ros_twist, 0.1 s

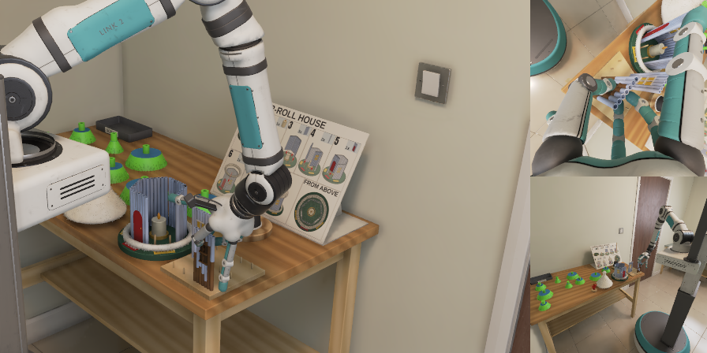R 449 -99 131, 14 66 -74, 98 -19 2, 24, tips 0 -20 147, 108 -35 134, 12 16 147, -12 16 146, -109 -36 133. Base. Camera -641 -921 840, 78 49 -38, 55 -83 5

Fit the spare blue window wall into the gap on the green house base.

twist: {linear: {x: 0.010, y: -0.036, z: 0.128}, angular: {x: 0.00, y: 0.00, z: 0.00}}
gripper: {position: 0.038}
thumb: {thumb_x: 0.000, thumb_y: -0.022, thumb_z: 0.000}
index: {index_x: 0.000, index_y: 0.000, index_z: 0.000}
middle: {middle_x: 0.012, middle_y: 0.018, middle_z: 0.000}
ring: {ring_x: -0.016, ring_y: 0.017, ring_z: 0.000}
little: {little_x: 0.000, little_y: 0.000, little_z: 0.000}
cmd_vel: {linear: {x: 0.000, y: 0.000}, angular: {z: 0.00}}
